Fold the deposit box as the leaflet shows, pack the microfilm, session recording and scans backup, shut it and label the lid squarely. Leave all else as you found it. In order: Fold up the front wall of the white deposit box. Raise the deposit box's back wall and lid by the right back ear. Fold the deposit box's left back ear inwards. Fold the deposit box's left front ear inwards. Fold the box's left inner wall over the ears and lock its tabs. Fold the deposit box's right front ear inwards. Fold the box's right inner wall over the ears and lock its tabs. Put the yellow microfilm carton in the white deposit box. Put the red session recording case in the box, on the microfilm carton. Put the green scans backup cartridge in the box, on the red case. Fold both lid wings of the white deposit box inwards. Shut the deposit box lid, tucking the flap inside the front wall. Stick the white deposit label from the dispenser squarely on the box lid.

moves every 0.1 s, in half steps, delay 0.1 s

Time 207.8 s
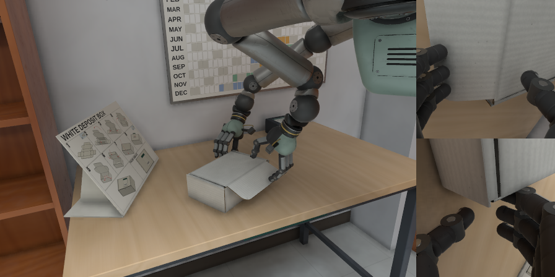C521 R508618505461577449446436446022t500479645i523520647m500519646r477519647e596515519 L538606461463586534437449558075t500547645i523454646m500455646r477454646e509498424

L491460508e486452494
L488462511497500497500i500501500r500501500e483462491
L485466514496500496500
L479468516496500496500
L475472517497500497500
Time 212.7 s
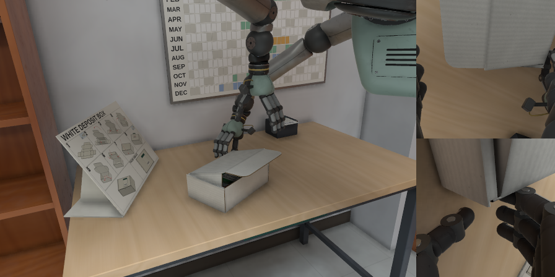C521 R508618505461577449446436446022t500479645i523519646m500519646r477519647e597515519 L532572466497600502426496567126t500575645i523427647m500427647r477427647e493472410

hold
L506514492t500497500i500503500m500502500r500503500
Ri500500501 L510530488501500501500t500498501i500501501m500501501r500502501
L512538486503500503500t500493502i500504501m500503501r500504501
L513536488t500499499i500502499m500502499r500502499
L515536486504500502500t500498499i500503499r500504499
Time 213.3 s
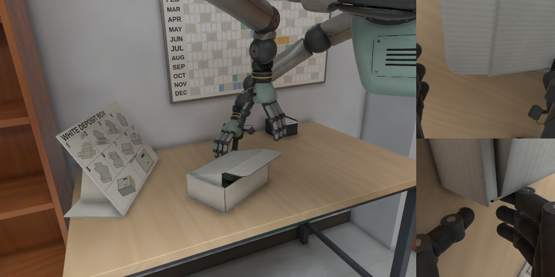C521 R508618505461577449446436446022t500479645i523519647m500519646r477519647e597515519 L534579464496600503426495567123t500571647i523430648m500430648r477430647e494475411

L513534488t500498498i500502499m500503499r500503499
L512536486503500503500i500504500m500504500r500505500
L512536486t500496499i500505500m500505500r500505500
L510536491503502503500i500505500m500504500r500505500
L506534492503500503500t500497500i500504500m500504500r500505500
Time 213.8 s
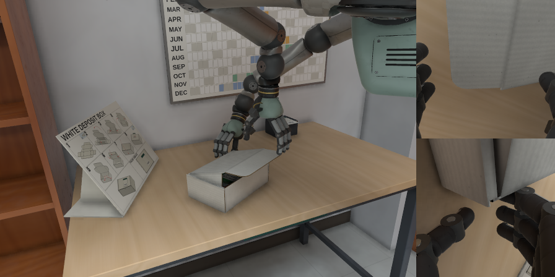C521 R508618505461577449446436446022t500479645i523519647m500519646r477519647e597515519 L538589461494600506427492567113t500567645i523436647m500436647r477437647e494482413

L505532493503500503500t500497500i500504500m500504500r500504500e508520509
L502532496504500504500t500497500i500504500m500504500e508518509
L493520504t500496500e504512504
Ri500500499 L485506511t500496500e499502499
Re490502495 L484496512506500503500t500497501i500502500m500501500r500503500
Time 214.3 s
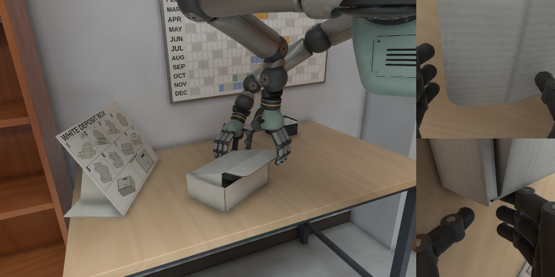C521 R508618505461576449446436446022t500479645i523519647m500519646r477519647e597515519 L537596462491599508427488567103t500562645i523442647m500441647r477441646e496487415

L484488512510500508500t500501500i500501500r500501500
R500496497500500500500 L482488513509500510500t500499500r500501500
L484496512508500509500i500499500r500499500
L481498515507500507500
Ri500500501 L479500516505500506500i500501500
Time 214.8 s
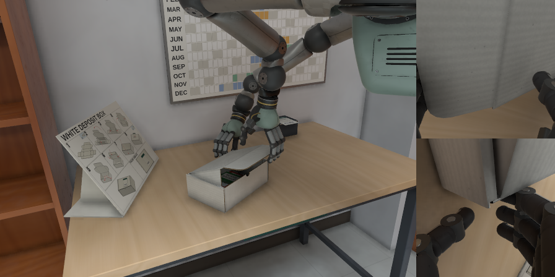C521 R508617505460577449446436446022t500479645i523519646m500519646r477519647e596515519 L533595466485598515428479566102t500560645i523440646m500440647r477441646e497485416

L478504517504500504500m500503500
L477510519504500504500i500504501r500503502
L477512519i500505501m500506501r500505502
L477512519503498503500i500506501m500506501
Ri500501500 L478510517i500506501m500506501r500506501
